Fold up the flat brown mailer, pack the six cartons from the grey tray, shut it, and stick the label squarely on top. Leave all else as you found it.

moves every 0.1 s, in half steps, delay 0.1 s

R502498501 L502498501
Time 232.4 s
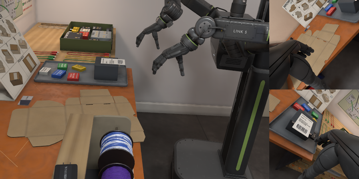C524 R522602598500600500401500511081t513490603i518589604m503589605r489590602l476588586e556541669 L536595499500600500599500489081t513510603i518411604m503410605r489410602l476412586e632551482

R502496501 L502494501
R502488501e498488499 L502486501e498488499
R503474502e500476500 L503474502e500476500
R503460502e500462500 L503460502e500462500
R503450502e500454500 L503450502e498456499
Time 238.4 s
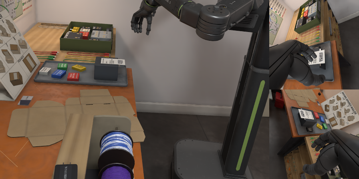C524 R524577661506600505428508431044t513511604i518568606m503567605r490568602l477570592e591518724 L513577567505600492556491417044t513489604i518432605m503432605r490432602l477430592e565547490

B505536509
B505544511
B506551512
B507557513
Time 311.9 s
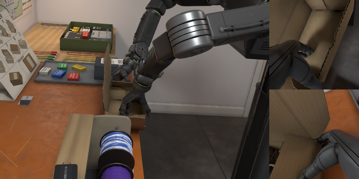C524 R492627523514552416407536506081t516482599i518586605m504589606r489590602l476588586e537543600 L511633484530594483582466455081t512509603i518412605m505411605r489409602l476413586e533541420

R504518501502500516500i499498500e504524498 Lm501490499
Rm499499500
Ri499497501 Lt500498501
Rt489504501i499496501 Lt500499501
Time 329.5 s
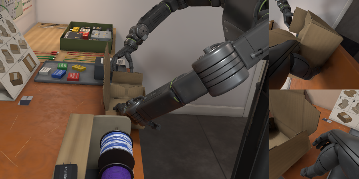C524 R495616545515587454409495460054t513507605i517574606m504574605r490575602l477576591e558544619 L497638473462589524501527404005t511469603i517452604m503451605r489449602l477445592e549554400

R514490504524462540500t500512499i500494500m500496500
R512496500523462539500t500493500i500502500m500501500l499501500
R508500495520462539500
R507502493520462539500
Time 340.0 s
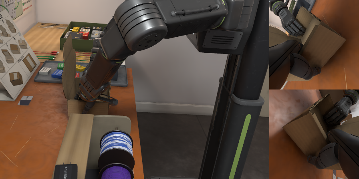C524 R460634529465593493505495400005t513532603i518549604m504549605r490550601l477556592e506555609 L464632477468595502505504400005t512470604i518453605m504452605r489450601l477450591e505535411

hold
hold
R503512499t499515494i500496499r500499500 L502514501
R503526499 L503526499
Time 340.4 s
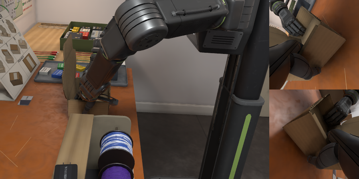C524 R461634529465593493505495400005t513532603i518549604m504549605r490550602l477556592e506555609 L464632477468595502505504400005t512470604i518453605m504452605r489450601l477450591e505535411

R503530499 L503530499
R503524499 L502524501
R503514499 L502514501
hold
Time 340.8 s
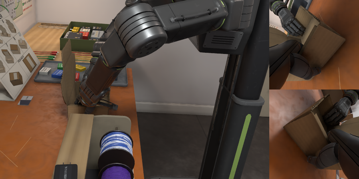C524 R461638529464593493505494400005t513531603i518549604m504549605r490550602l477556592e506557608 L464637476468595502505504400005t512470604i518453605m504452605r489450601l477450591e505539412

hold
R500500500500500500500
hold
hold
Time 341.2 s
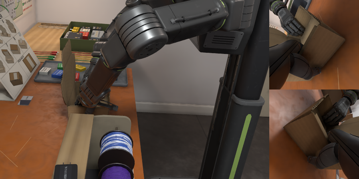C524 R461638529464593492505494400005t513532603i518549604m504549605r490550602l477556592e506557608 L464637476468595502505504400005t512470604i518453605m504452605r489450601l477450591e505540412

hold
R503498499
hold
hold
Lt500483493
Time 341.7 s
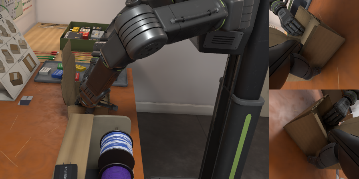C524 R461638529464593493505494400005t513532603i518549604m504550605r490550602l477556592e506557608 L464637476468595502505504400005t512470604i518453605m504452605r489450601l477450591e505540412

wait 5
Rt499509497i500498500m500498499 Lt500490497i500504499m500501500
Rt500501500i500499500m500499500r500499500 Lt500499500i500501500m500501500
Rt500499500i500501500m500501500r500501500l500501500 Lt500501500i500499500m500499500r500499500l500499500
Rt500499500i500502500m500502500r500502500l500502500 Lt500501500i500498500m500498500r500498500l500498500
Rt500499500i500503500m500503500r500503500l500503500 Lt500501499i500496500m500497500r500497500l500497500
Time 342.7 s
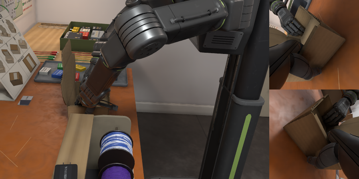C524 R461637529464593493505494400007t513530604i518549604m504550605r490551602l477556592e506557608 L464637477468595502505504400007t512472605i518453605m504452606r489450601l477450591e505540412

Rt500498500i500503500m500503500r500503500l500504500 Lt500502500m500497500r500497500l500497500
Ri500503500l500501500 Lt500505500i500492501m500494500r500496500l500495500
Rl500499500 Lt500504500i500491501
Rt500498500m500501500r500502500l500498500 Lt501502500i500491501m500497500r500498501
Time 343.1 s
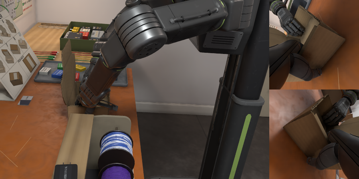C524 R461637529464593493505494400012t513528604i518553604m504553605r490554602l478560592e506557608 L464637477468595502505504400013t512474604i518450604m504447606r489446601l477446591e505540412

Rt500497500i500501501m500502500 Li500492501
hold
Rt500498500m500501500
Li500497501
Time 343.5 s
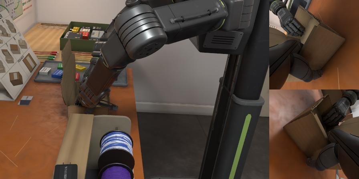C524 R461637529464593493505494400017t512524604i518553605m504555605r490556602l478558592e506557608 L464637477468595502505504400021t513477604i518442605m504444606r489444602l477443591e505540412

hold
Li500498501
hold
R503494499 L500492500i500499501
R502484501 L500476500
R502468501 L502458501i500501500
R502450501t500499500 L503442499i500503499
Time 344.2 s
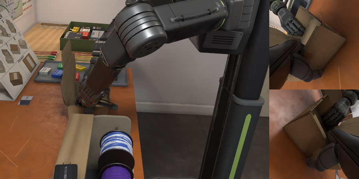C524 R461637529464593493505494400018t512524604i518554605m504555605r490556602l478558592e506557608 L464636477468595502505504400021t513477604i518441606m504444606r489444602l477443591e505539412

R503434499i500501500l499500500 L503432499i500503499
R504420498 L503420499
R503426499 L502426501
R504452498 L502452501
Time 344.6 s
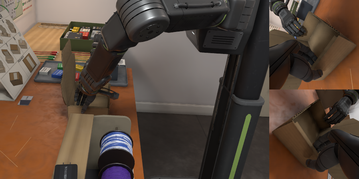C524 R461626529464593493505494400019t512524604i518555605m504555605r490556602l477558592e507552612 L464624476468595502505504400020t513477604i518444605m504444606r489444602l477443591e505528411

hold
R501494498
hold
hold
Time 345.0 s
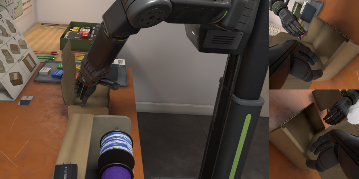C524 R461620529464593493505494400019t512523604i518555605m504555605r490556602l477558592e508549613 L464619477468595502505503400020t513477604i518444605m504444606r489444602l477443591e505522411

R513486494494518494500t501501500r500499500l500499500 L504494491504494498500t500506500i500495500m500495500r500495500l500494500
R524472489489536488500t501509498i500496499m500498499 L505488482507486497500t500511500i500490500m500489500r500490500l500491500
R529462485484550485500t501502500i500499500m500499500 L505484474509482497500t500511500i500489500m500489500r500490500l500489500
R529460485482552484500t501510498i500495499m500497500 L506484473510482495500i500493500r500493500
